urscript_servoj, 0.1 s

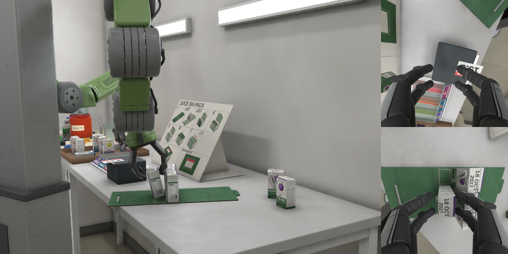R joints -46 -39 68 73 119 128 -135, 344 -21 81, 18 -19 -97, 65 -72 26, 42, tips 19 -30 147, 18 29 147, -18 29 147, -18 -28 147. L joints 0 -15 66 60 124 143 109, 488 201 139, 0 0 -100, -97 25 0, 45, tips 18 31 147, 18 -31 147, -18 -31 147, -18 30 146. Torso joints 823. Base. Camera -651 -881 387, 81 58 -13, 58 -82 -2
servoj([-0.8015, -0.6790, 1.1803, 1.2698, 2.0764, 2.2276, -2.3512]) # right
rq_move(169) # right
set_thumb([0.019, -0.030, 0.147]) # right
set_index([0.018, 0.029, 0.147]) # right
set_middle([-0.018, 0.029, 0.147]) # right
set_ring([-0.018, -0.028, 0.147]) # right
servoj([0.0085, -0.2638, 1.1487, 1.0424, 2.1601, 2.5006, 1.8950]) # left
rq_move(163) # left
set_thumb([0.018, 0.031, 0.147]) # left
set_index([0.018, -0.031, 0.147]) # left
set_middle([-0.018, -0.031, 0.147]) # left
set_ring([-0.018, 0.030, 0.146]) # left
set_torso([0.823])
set_base([0.000, 0.000, 0.0000])

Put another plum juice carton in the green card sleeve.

servoj([-0.8012, -0.6861, 1.1950, 1.2718, 2.0672, 2.2413, -2.3629]) # right
set_index([0.018, 0.028, 0.147]) # right
set_middle([-0.018, 0.028, 0.147]) # right
set_index([0.018, -0.030, 0.147]) # left
set_ring([-0.018, 0.030, 0.147]) # left
set_base([0.000, 0.000, -0.0003])
